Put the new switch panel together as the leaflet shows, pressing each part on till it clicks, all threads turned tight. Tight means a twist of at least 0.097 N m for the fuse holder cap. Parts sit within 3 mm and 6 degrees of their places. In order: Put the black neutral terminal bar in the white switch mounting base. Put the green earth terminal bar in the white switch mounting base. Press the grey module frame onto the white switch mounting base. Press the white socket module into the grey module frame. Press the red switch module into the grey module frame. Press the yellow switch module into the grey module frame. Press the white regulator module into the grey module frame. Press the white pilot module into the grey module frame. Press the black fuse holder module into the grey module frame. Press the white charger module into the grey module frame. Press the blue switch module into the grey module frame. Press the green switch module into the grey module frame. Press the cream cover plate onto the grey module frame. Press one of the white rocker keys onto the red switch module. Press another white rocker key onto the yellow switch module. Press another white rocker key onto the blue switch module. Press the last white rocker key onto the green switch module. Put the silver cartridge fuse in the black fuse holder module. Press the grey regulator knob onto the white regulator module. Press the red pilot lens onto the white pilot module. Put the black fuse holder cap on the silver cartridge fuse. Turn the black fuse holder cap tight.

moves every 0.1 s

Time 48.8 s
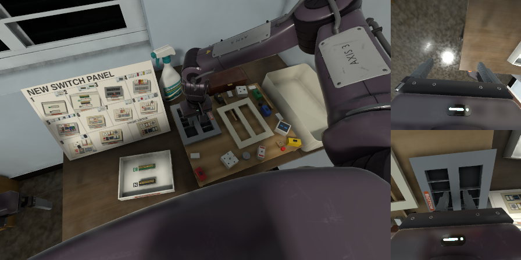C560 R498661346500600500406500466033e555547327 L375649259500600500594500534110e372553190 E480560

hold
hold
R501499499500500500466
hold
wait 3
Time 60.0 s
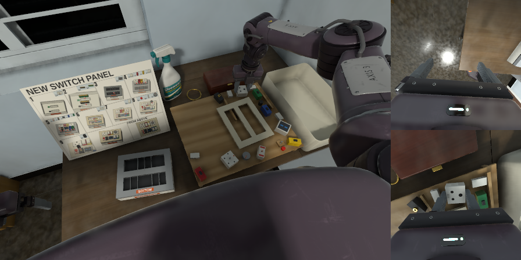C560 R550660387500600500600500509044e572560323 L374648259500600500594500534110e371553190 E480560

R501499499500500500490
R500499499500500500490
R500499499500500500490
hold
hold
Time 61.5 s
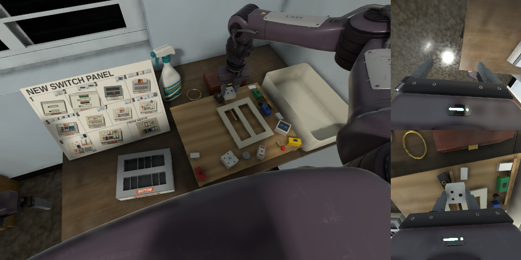C560 R532648374500600501596500526043e578554321 L374648259500600500594500534110e371553190 E480560

R451500461499480500500
R452499462499479500500
R453499462500478500500
R452499462500477501500
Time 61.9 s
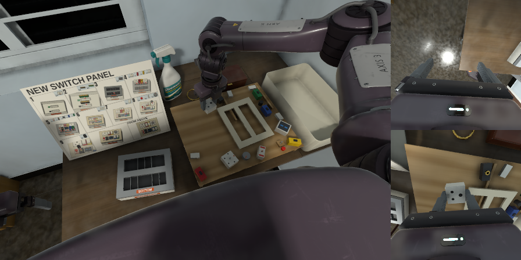C560 R508648356500600501580499560043e571553324 L374648259500600500594500534110e372553190 E480560

R452500461499476501500e469500508
R453500462500475500500e463498508
R453499462500475500500e460498506
R452499462500475501500
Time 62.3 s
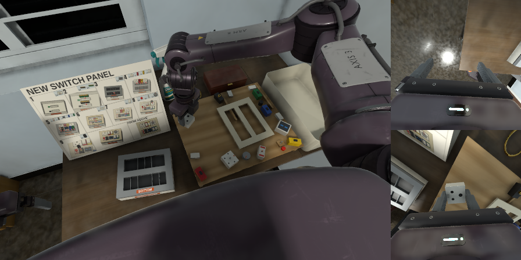C560 R486648339500600500552500585043e556552327 L374648259500600500594500534110e372553190 E480560

R452499462500475501500
R453499462500476500500e451499498
R453499462500477500500e447489494
R452499462500478501500e448491490
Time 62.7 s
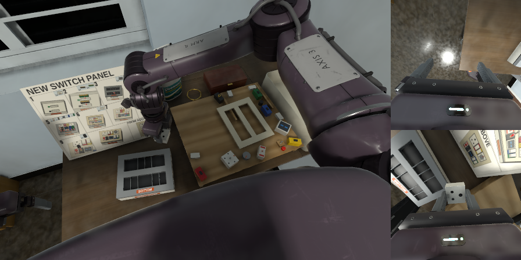C560 R464648322500600500518500598043e535550326 L375648259500600500594500534110e372553190 E480560

R453499463500480501500e450500485
R453499462500482500500e449504481
R455502463500484500500e449502477
R462511469500487501500e458508477
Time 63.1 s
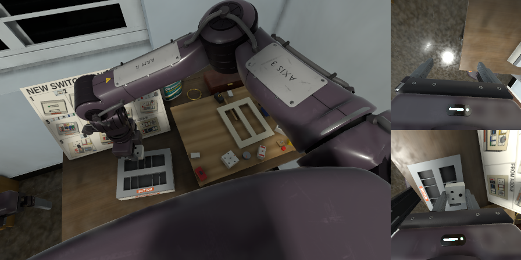C560 R443649306500600500491500600043e513551318 L375648259500600500594500534110e372553190 E480560

R472520478500490501500
R486524488
R497521496500498501500e491517493
R501511500e498513498
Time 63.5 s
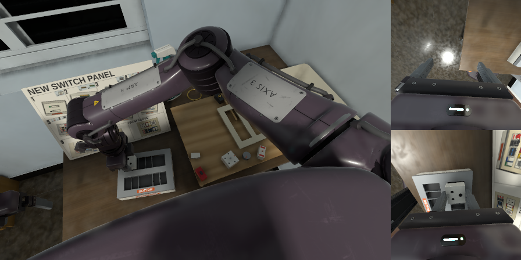C560 R438659302500600500483500599043e504557312 L375648259500600500594500534110e372552191 E480560

Re498506499
hold
hold
R502501499500501500500
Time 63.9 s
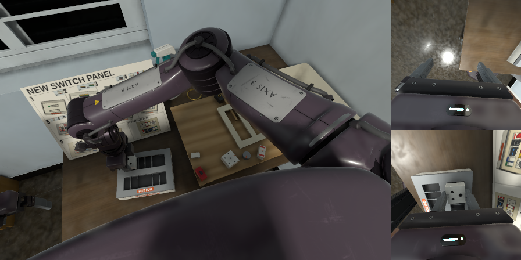C560 R437659302500600500483500599043e504558312 L375648259500600500594500534110e372553191 E480560

R502502500
R502502500
R501501500
R501502500
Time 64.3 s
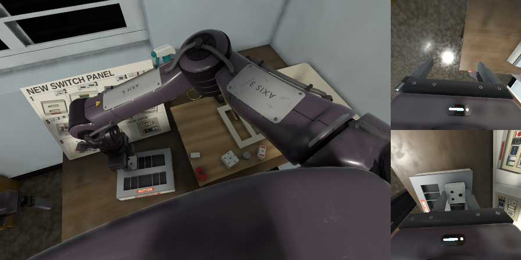C560 R437660302500600500484500599043e504559312 L375648259500600500594500534110e372553191 E480560

R502503500
R501502499
R500501499
R501500498
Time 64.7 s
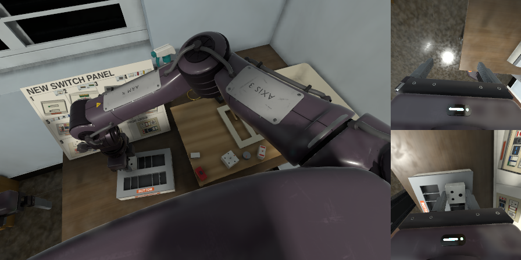C560 R437661302500600500484500599043e504560312 L375648259500600500594500534110e372553191 E480560

R502500498
R502501499
R502503500
R501507499
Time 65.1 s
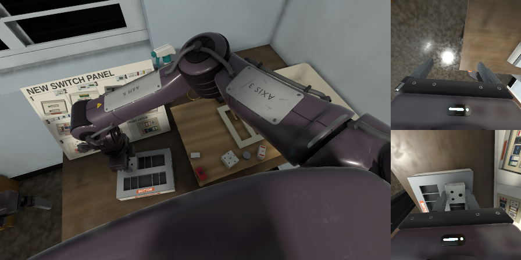C560 R438662302500600500484500599043e504560312 L375648259500600500594500534110e372553191 E480560

R501510500
R501512500
R501514499
R501511499
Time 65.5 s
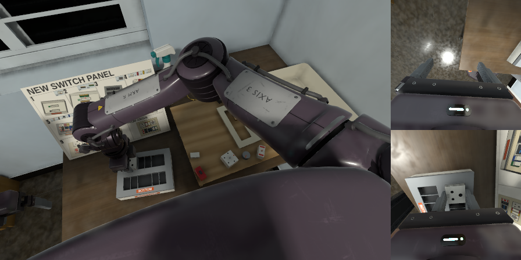C560 R437664303500600500484500599043e502562312 L375648260500600500594500534110e371553192 E480560

R501510500
R501506500
R501502500
R501501499
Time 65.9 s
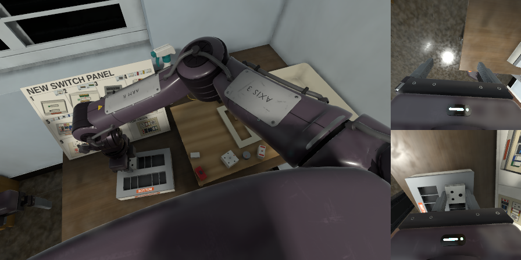C560 R437664302500600500484500599043e503561311 L375648260500600500594500534110e372553191 E480560

hold
hold
R501500499500500500510
R501499499500500500507
hold
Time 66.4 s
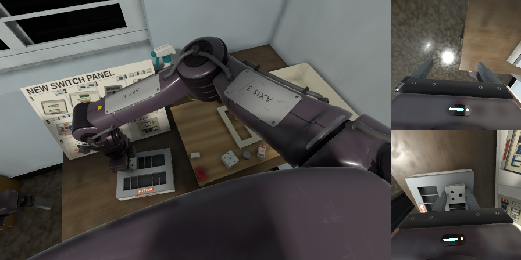C560 R438664302500600500484500599043e503561311 L375648259500600500594500534110e372553191 E480560

hold
hold
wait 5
R502500500
hold
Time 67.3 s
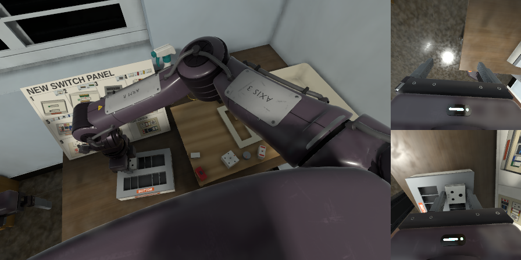C560 R438664302500600500484500599050e503561311 L375648259500600500594500534110e372553191 E480560

hold
hold
R503487499500500500506
R507476499
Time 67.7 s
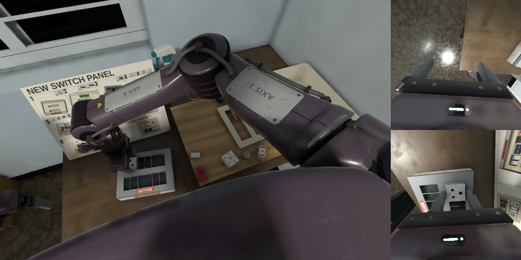C560 R438660302500600500484500599050e504560312 L375648259500600500594500534110e372553191 E480560

R521473497501498500500
R537475494500495500500e529481520
R551484493500492500500e538483522
R560494491500490500500e542490521
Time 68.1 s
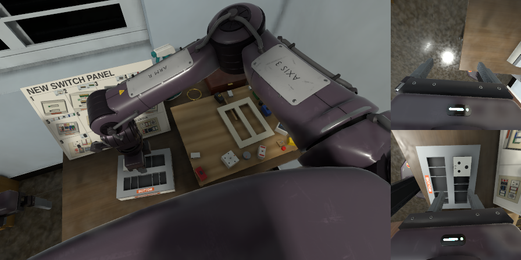C560 R456652299500600501475499597056e517553320 L375648259500600500594500534110e372553191 E480560

R562499490500488500500e545493517
R562499490499487500500e546492513
R562500490499487499500
R561501489500488499500
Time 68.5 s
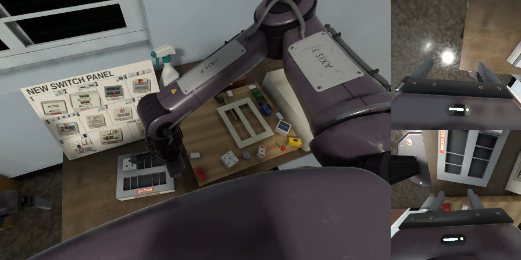C560 R479652296500600500459500591056e537549327 L375648259500600500594500534110e372553191 E480560

R556500490500490500500
R548501492500492500500
R535505494500495499500
R522508496500497499500
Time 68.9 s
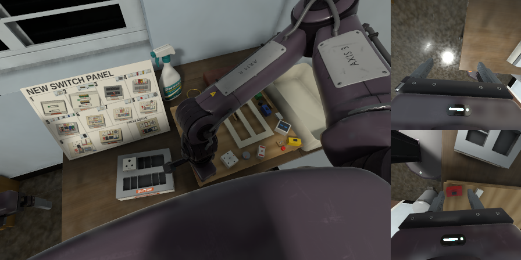C560 R500653292500600500448500585056e554549327 L374648259500600500594500534110e371553191 E480560

R510506498
hold
hold
hold
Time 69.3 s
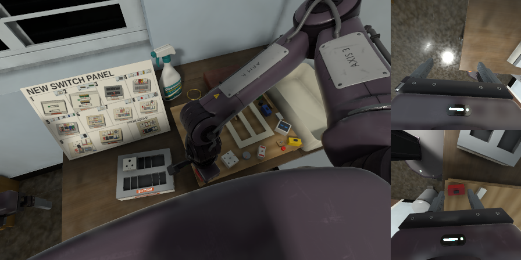C560 R502655292500600500447500585056e556550327 L375648259500600500594500534110e372553191 E480560

R501501500500499500500
R501504500
R500508500500499500500e495502501
R500510500
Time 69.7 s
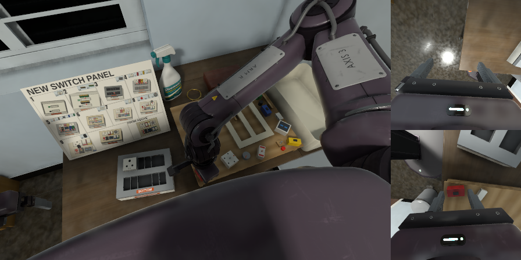C560 R502657292500600500446500584056e555551327 L374648259500600500594500534110e371553191 E480560

R501509499
R502507499
R501504499
hold
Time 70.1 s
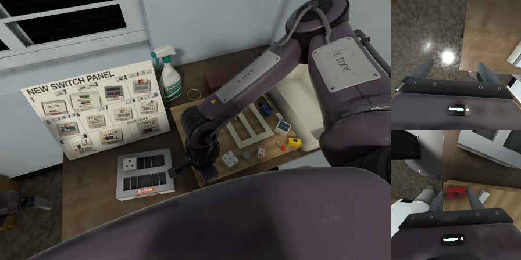C560 R502660292500600500446500584056e554553327 L375648259500600500594500534110e372553191 E480560

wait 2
R501499500500500500460
R502499500500500500460
R502500499500500500460
R501500499500500501460
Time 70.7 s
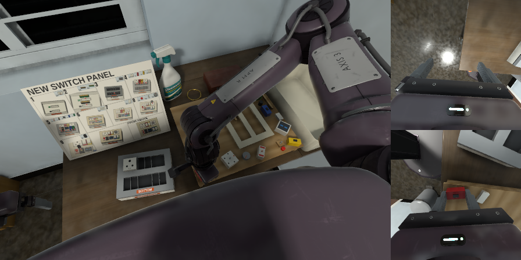C560 R502660292500600500446500584044e554553327 L375648259500600500594500534110e372553191 E480560

R501500499500500501490
R501500500500500500490
R501500500500500500490
hold
hold
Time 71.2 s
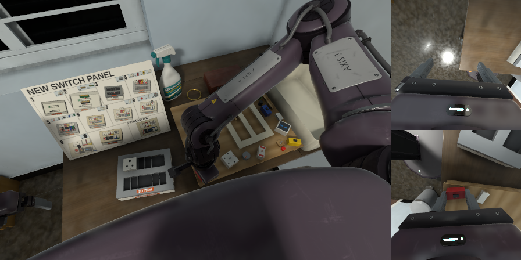C560 R502660292500600500446500584044e555553327 L375648259500600500594500534110e372553191 E480560

hold
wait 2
R500489499
R497478500
R483475503500502500500
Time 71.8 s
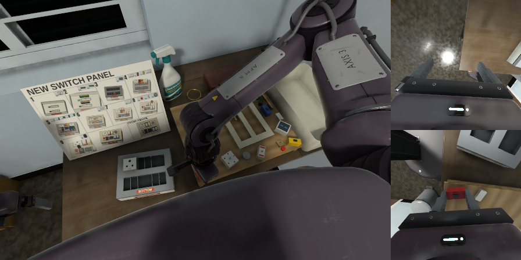C560 R501655292500600500446500584044e555550327 L374648259500600500594500534110e371553191 E480560

R469477506500505499500
R456485509500509499500e463491500
R446493511500512500500
R443498511500513501500
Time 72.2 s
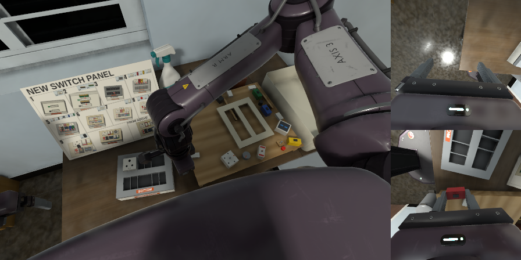C560 R482648296501600500457500590044e540547327 L374648259500600500594500534110e372553191 E480560

R444499511500514501500
R445499511501514501500
R447501511501513501500
R454508509500510501500e461507485
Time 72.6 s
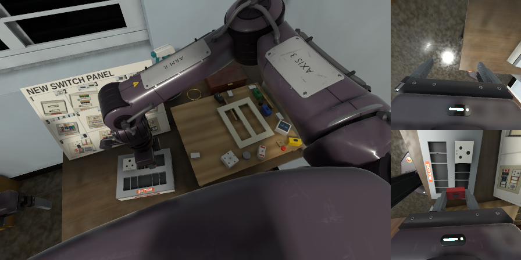C560 R457649301500600500477500597044e522550322 L375648259500600500594500534110e372553191 E480560

R464515507500507501500e467509485
R480518505501504501500e479512489
R494518502e490512494
R501511500e497508498
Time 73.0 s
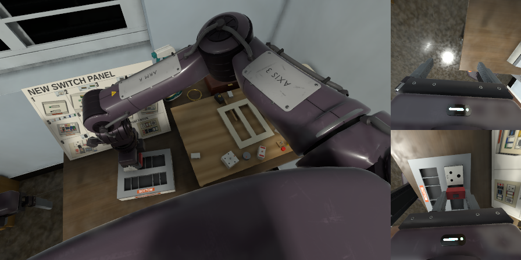C560 R447657304500600500484500599044e512555318 L375649259500600500594500534110e372553191 E480560

hold
R502499500500500500500
R501499500
hold
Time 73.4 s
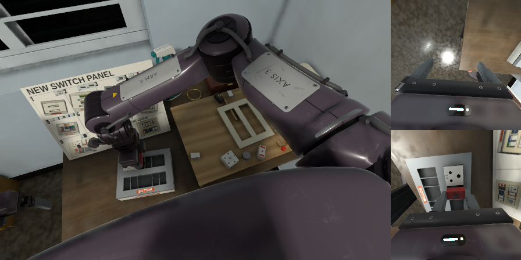C560 R447657304500600500484500599044e512556318 L375648259500600500594500534110e372553191 E480560

hold
R501501499
R501503499
R501506499
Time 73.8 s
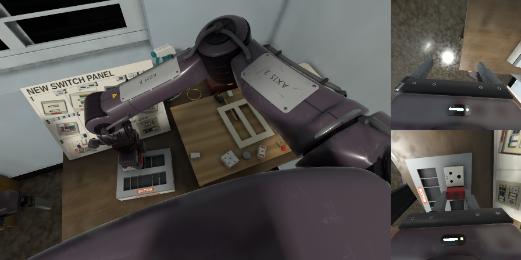C560 R447658303500600500484500599044e512556318 L375648259500600500594500534110e372553191 E480560

R501508499
R501507500
R502505500
R501502499
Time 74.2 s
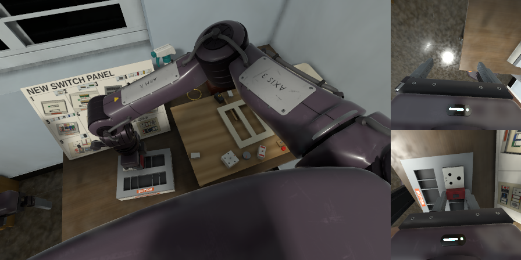C560 R447661304500600500484500599044e511558317 L375648259500600500594500534110e372553191 E480560

R500501498
R501500498
R502501498
R502502499
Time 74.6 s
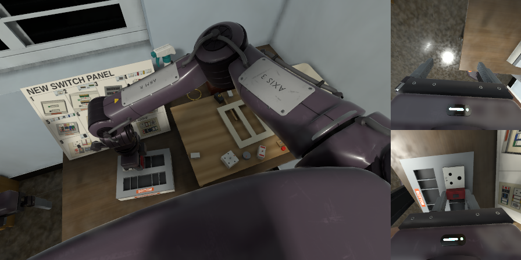C560 R447662303500600500484500599044e511558317 L375648259500600500594500534110e372553191 E480560

R502503499
R501506499
R501510499
R502513499
